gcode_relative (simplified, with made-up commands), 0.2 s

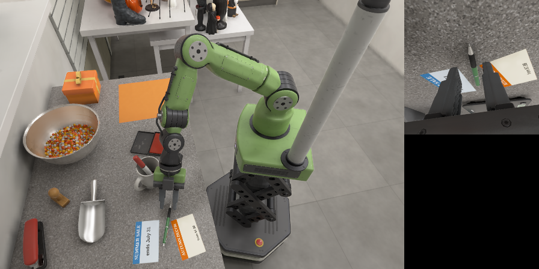R 334 343 43, 0 53 -85, -99 -10 -6, 30. Camera 176 673 834, 9 -62 -78, -99 -16 0

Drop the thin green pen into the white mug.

G91 G1 X0.1 Y1.4 Z-2.5 A-0.1 B2.2 C-1.6 S30.3
